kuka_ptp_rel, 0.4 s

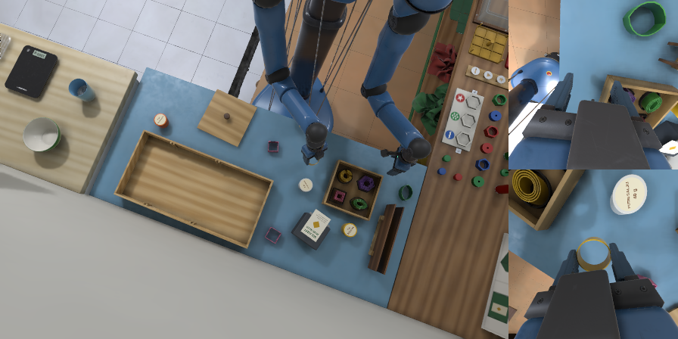R joints -38 15 100 1 -100 -3, 464 84 88, 19 17 -97, 66 -75 0, 57. L joints 32 7 111 0 -113 52, 423 426 87, 9 5 -99, 99 -12 8, 70. Torso joints 731. Base. Camera 756 -116 1371, -15 -3 -99, -21 98 0

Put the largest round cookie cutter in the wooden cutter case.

R: PTP_REL {A1 -6.22, A2 12.04, A3 -18.71, A4 -0.30, A5 6.74, A6 0.93}
R: GRIP(47.1)
